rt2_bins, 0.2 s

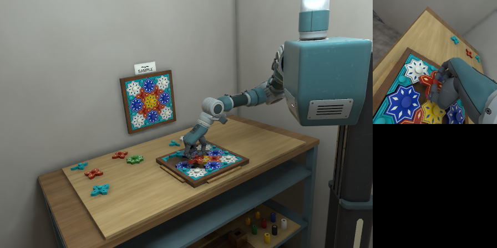R 420 -207 67, -1 0 -100, 82 57 -1, 4, tips 17 34 106, 18 60 107, 7 45 62, -10 42 56, -22 41 51. Base. Camera 292 830 580, 14 -93 -33, -99 -12 -8

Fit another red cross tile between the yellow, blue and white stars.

0 123 123 123 128 127 134 255 128 128 128 128 128 128 128 128 128 128 128 128 128 128 128 128 128 128
